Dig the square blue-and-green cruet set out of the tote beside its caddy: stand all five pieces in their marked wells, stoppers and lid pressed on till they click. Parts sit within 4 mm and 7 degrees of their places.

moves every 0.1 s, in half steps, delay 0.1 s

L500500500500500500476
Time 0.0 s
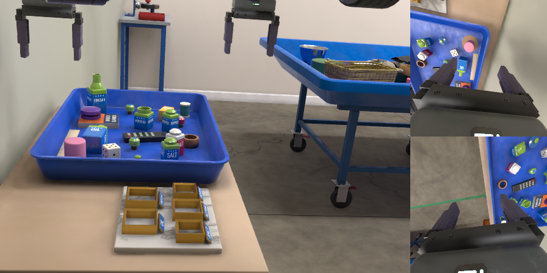C519 R534542529500600500401500490094e572494447 L428545486500600500401500490094e464498403

R509502498 L502502500500504500500
R524504494 L506506500500508500500
R544508488 L511512499500516500500
R562510484 L515518500500522500500
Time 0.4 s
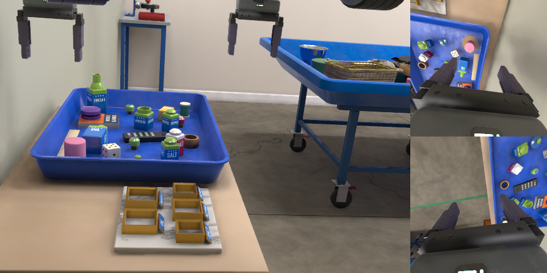C519 R537542528500600500401500490094e573494445 L429546486500600500400500494087e464498403

R577514480 L518522500500528500500
R588514479 L520524501500532500500
R595516476 L522524501500536500500
R595516476 L522524501500536500500
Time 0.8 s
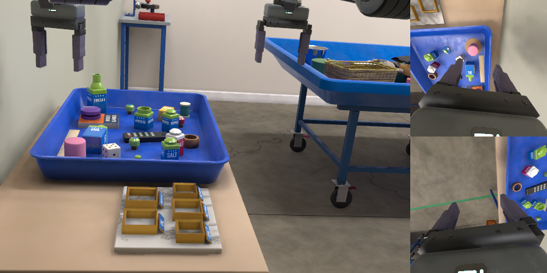C519 R555545524500600500401500490094e578497438 L433551486500600500401500517070e465498401

R595516476 L523526500500534500500
R597516477 L522526501500534500500
R597516477 L522524501500536500500
R597516477 L520524501500536500500
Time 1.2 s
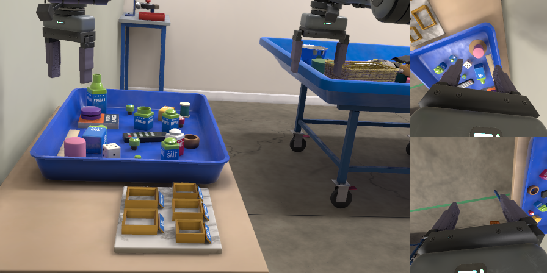C519 R576549518500600500401500490094e581498429 L438556486500600500410500543070e465498400

R595516476 L521526499500534500500
R595516476 L523526500500534498500
R597516477 L522524501500534498500
R597516477 L522524501500536500500
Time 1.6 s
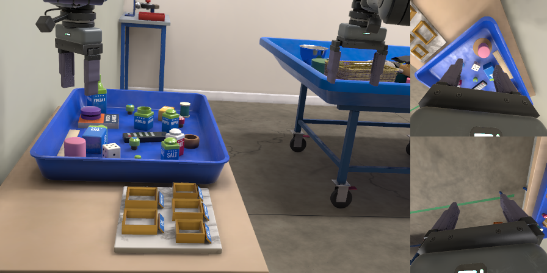C519 R597553513500600500401500490094e582498424 L443562486500600500424500565070e464498399

R595516476 L520526501500536500500
R595516476 L520526501500534500500
R590516479 L522524501502534500500
R579512482 L522524501500534500500
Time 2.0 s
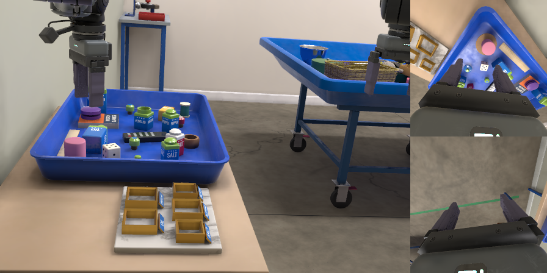C519 R618556508500600500401500490094e583498425 L448568487500600500444500583070e461498400

R560510484 L523526500500536500500
R544506488 L522526501500536500500
R524504494 L520526501500534500500
L520524503500534498500
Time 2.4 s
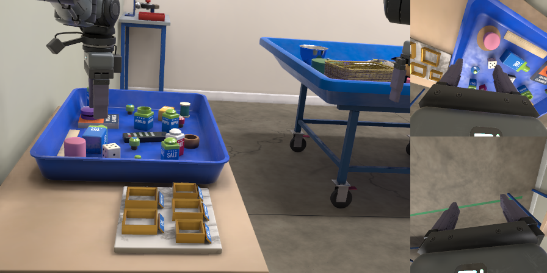C519 R630558505500600500401500490094e585498427 L453573487499600500469500595070e456498400

L520522501500532498500
L518520500500530500500
L515516500500524500500
R500500500 L508512500500516500500
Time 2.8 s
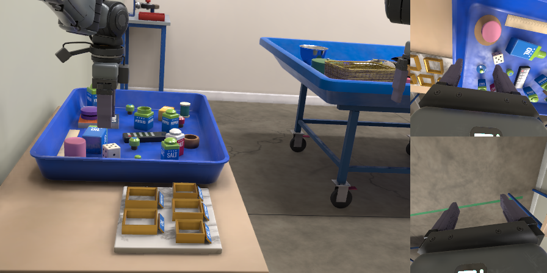C519 R631558505500600500401500490094e586498427 L457578487500600500492500600070e452497402

L506506501500508500500
L502502500
hold
hold
hold
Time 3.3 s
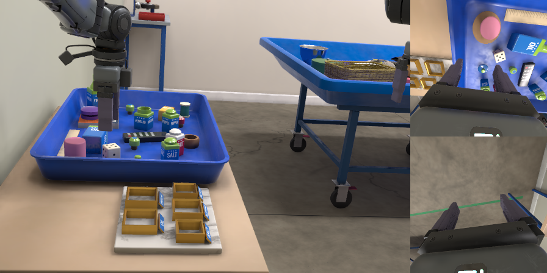C519 R631558505500600500401500490094e586498427 L458579487500600500498500600070e450497403

B501499502
B503496506
B507491512
B511487518
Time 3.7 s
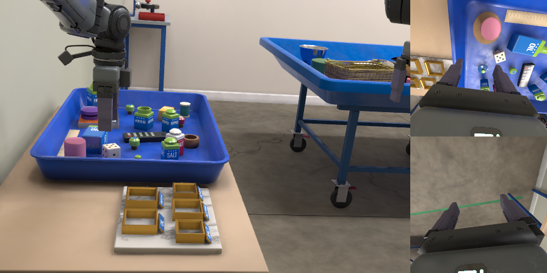C519 R630558507500600500401500489094e586498428 L458579487500600500496500600070e451497403

B515483524
B518478529
B521474535
B524471541
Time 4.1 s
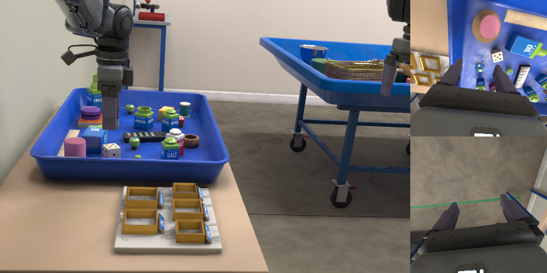C519 R630558523500600500402500481094e591498440 L459579490500600500488500599070e458497405

B528468546
B531465550
B534462554
B536459559
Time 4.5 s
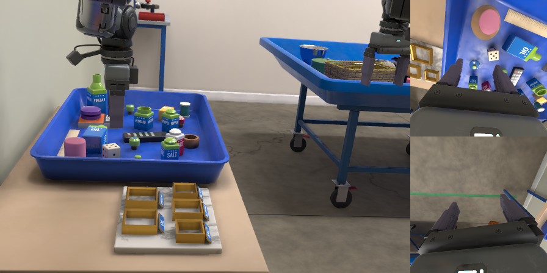C519 R624558552500600500406500467094e598498462 L460579494500600500474500597070e471497410

B539457563
B541454566
B543452569
B545450572
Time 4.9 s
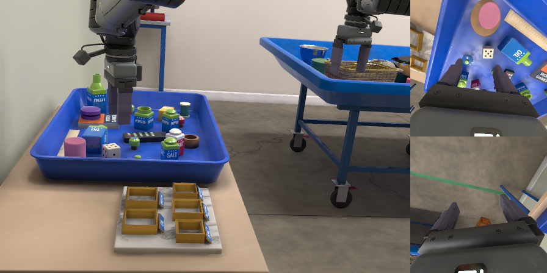C519 R611558589500600500414500449094e602498495 L461579500500600500456500590070e487497419

B547449574
B548448576
B549447578
B550446578
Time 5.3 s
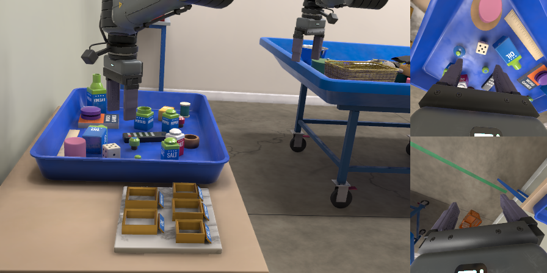C519 R586558628500600500428500431094e600498534 L461579507500600500436500577070e504497434

B550446578
B549446578
B549447578
B548448577
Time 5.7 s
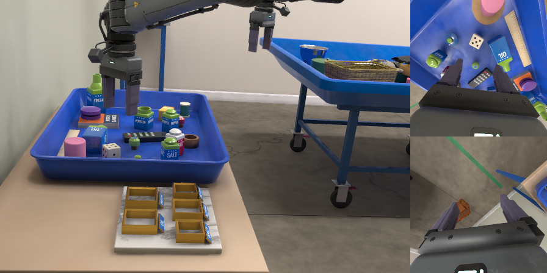C519 R556558659500600500444500417094e587498574 L459579514500600500422500562070e518497454

B547449576
B546449574
B545450571
B543453568
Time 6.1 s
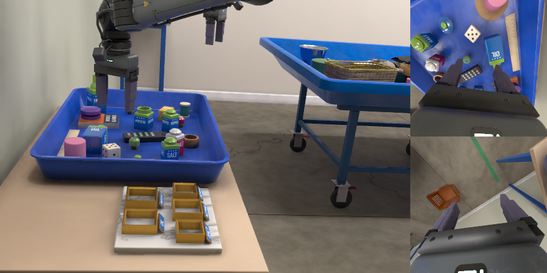C519 R511558686500600500467500405094e566498608 L455579521500600500408500540070e527497476

B540455565
B538457561
B536460557
B533463553
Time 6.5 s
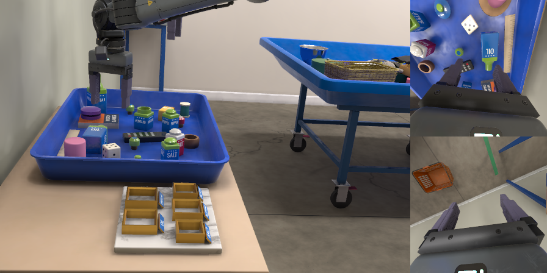C519 R474558698500600500486500401094e541498634 L451579526500600500402500521070e530497496

B530466549
B526469544
B523473539
B520477533
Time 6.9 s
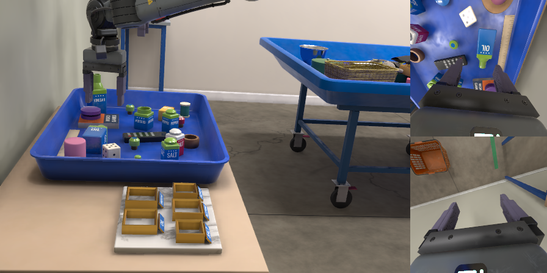C519 R444558702500600500501500400094e520498649 L447579528500600500400500506070e530497512

B516480527
B513484522
B510488516
B506493510
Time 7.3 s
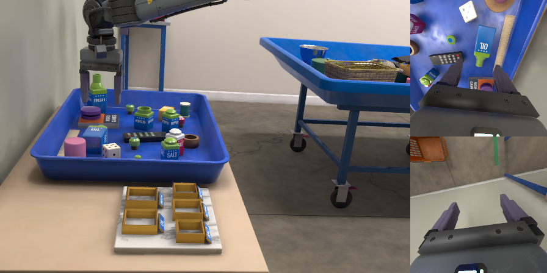C519 R430558703500600500508500400094e507498656 L445579530500600500400500499070e528497520

hold
hold
hold
hold
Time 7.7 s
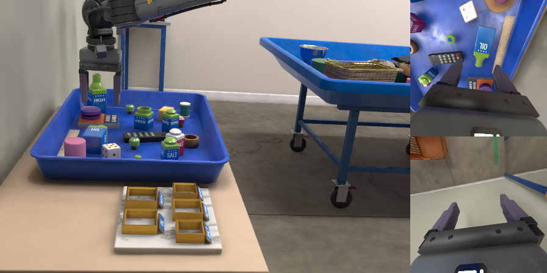C519 R426558703500600500510500401094e504498658 L444579530500600500400500497070e528497522

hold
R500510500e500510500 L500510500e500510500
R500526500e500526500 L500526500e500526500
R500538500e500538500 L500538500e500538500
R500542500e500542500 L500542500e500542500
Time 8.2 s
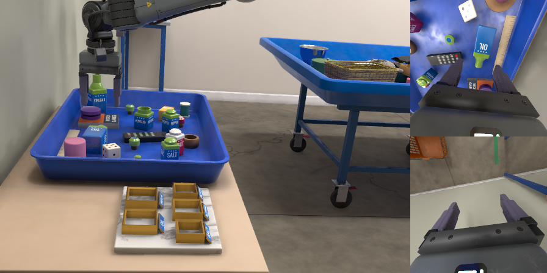C519 R426561703500600500510500401094e504501658 L444582530500600500400500497070e528500522

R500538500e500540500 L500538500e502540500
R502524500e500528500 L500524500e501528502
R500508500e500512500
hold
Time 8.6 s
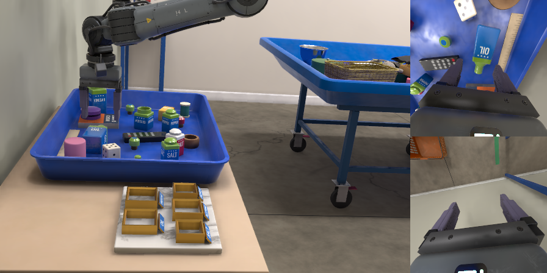C519 R426569703500600500510500401094e504509658 L444590530500600500400500497070e528508522

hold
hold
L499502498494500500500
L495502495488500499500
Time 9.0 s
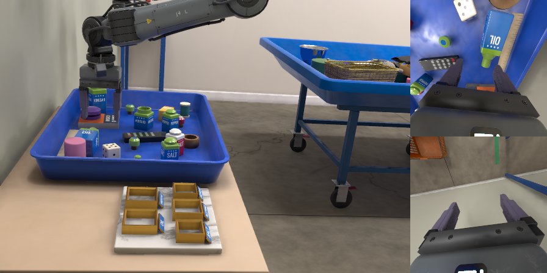C519 R426569703500600500510500401094e504509658 L444590530500600500400500497070e528508522

L492502490482500500500
L491502487475500500500
L490502483471500499500
L490500483467500498500
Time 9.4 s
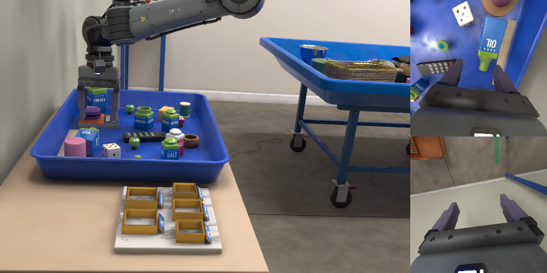C519 R426569703500600500510500401094e504509658 L443591528500599486400500497070e524507513

L488500483465500500500
L488500483465500500500
L490502483467500500500
L490506483469500499500
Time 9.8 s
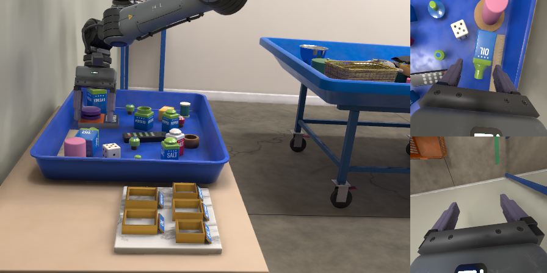C519 R426569703500600500510500401094e504509658 L440591524501592461400500497070e512504505

L494524482478500499500
L496540483488500499460
L500540485496500501460
L500528492500500500460
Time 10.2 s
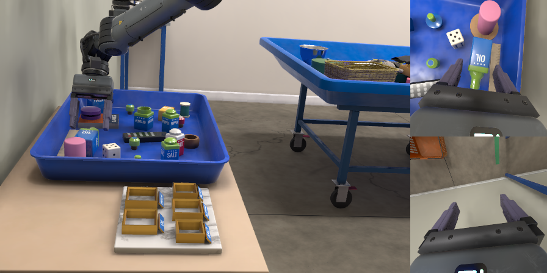C519 R426569703500600500510500401094e504509658 L439596520502584446400500497070e501502506

L501514496500500500460
L500504500500500500460
L500502502500500500490
L500502502500500500490
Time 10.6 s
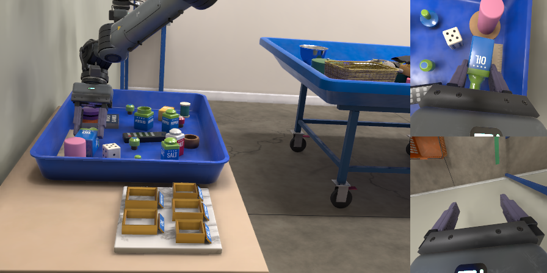C519 R426569703500600500510500401094e504509658 L439599518502584445400500497047e500502507

L500502502500502500490
hold
hold
L500502500502500500500
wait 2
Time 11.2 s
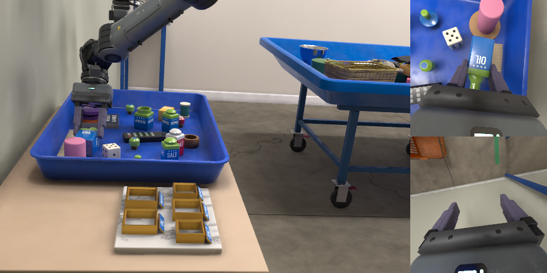C519 R426569703500600500510500401094e504509658 L439599518502584445400500497047e500502507

L500486502
L500466502
L501440496
L504420493501498502500
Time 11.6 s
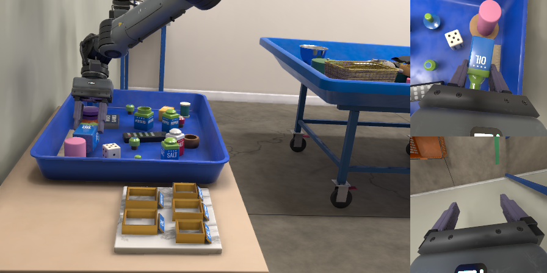C519 R426569703500600500510500401094e504509658 L439594519501584446400500497047e501502505

L508408484504492507500
L515408473508488510500
L522424460513484516500
L527448451517480521500
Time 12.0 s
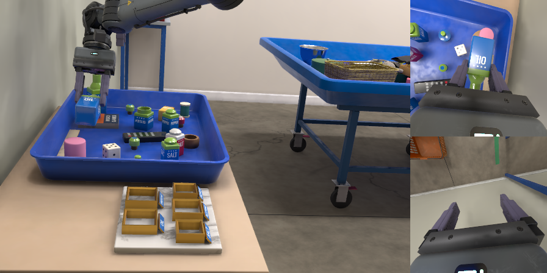C519 R426569703500600500510500401094e504509658 L441577515500586450400495492047e513501497

L530470448519478521500
L527484449517478521500
L525494451517478523500
L525498449519478523500
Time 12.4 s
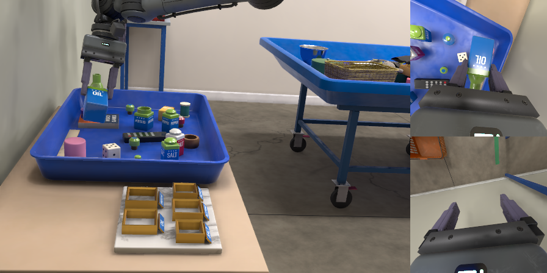C519 R426569703500600500510500401094e504509658 L448569503492593464406481472047e533499494

L528498447519478521500
L528498447517478521500
L524498444517478523500
L525496442517478523500e528516618
